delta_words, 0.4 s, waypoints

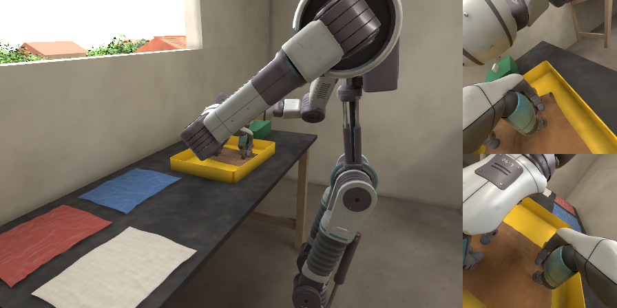R -88 540 1506, 0 100 0, -52 0 -86, 16, tips 21 40 154, 30 75 155, 5 76 155. L 50 540 1452, 0 100 -1, -52 0 -86, 15, tips 21 -40 153, 30 -75 155, 6 -76 154. Base. Camera 565, -1 35 94, 100 3 0

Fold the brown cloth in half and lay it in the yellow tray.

R left 1 up 11 near 3 tipaway 0 open 9t500497500i500508501m500504501 L left 3 up 12 near 4 tipaway 0 open 1t500501500i500499500m500499500 B500500500
